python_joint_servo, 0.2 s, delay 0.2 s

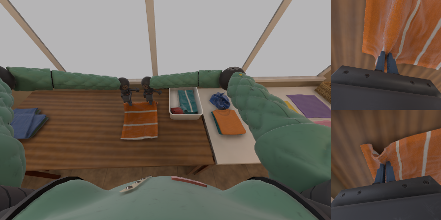R joints 76 13 -102 86 77 -74 -18, 751 125 95, 0 0 -100, -100 -7 0, 5. L joints 87 49 -117 101 81 -61 -31, 742 292 95, 1 -1 -100, -100 -7 -1, 8. Torso joints 844. Base. Head 0 52. Camera 142 4 795, 61 0 -79, 0 -100 0
right.servo_j([1.324, 0.234, -1.779, 1.497, 1.335, -1.290, -0.316])
right.gripper.move(0.005)
left.servo_j([1.518, 0.850, -2.051, 1.767, 1.406, -1.057, -0.534])
left.gripper.move(0.008)
torso.move(0.844)
base.move(0.000, 0.000, 0.000)
head.move(0.000, 0.908)

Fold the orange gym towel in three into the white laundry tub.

right.servo_j([1.381, 0.261, -1.745, 1.587, 1.373, -1.350, -0.281])
right.gripper.move(0.000)
left.servo_j([1.588, 0.899, -2.028, 1.856, 1.437, -1.131, -0.512])
left.gripper.move(0.005)
head.move(0.002, 0.907)
